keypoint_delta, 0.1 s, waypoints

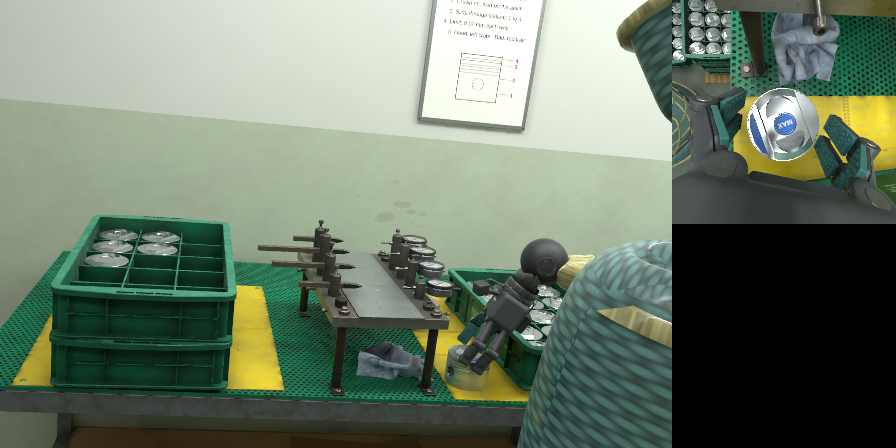R 322 546 1307, -46 89 7, 15 0 99, 96. Camera 1368, 3 23 97, 99 -11 0

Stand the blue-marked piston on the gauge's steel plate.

R493511500500500506500499497
